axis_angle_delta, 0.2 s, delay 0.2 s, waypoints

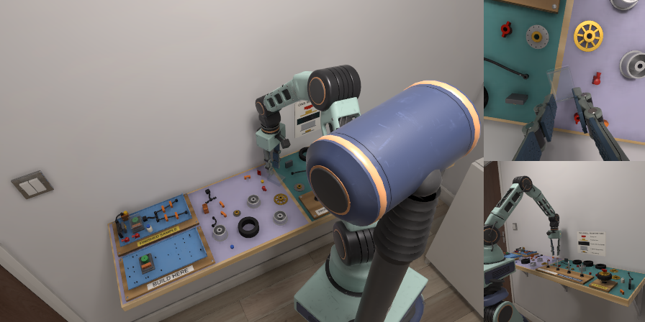R 493 -180 73, -1 1 -100, -10 100 1, 29. Base. Camera -161 460 1005, 57 -43 -70, -68 -72 -11

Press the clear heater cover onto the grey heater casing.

position: 0.0 0.0 -1.0; rotation: -0.96 -0.22 -0.15 0.1; gripper: 5.3
base: 0.0 0.0 0.0
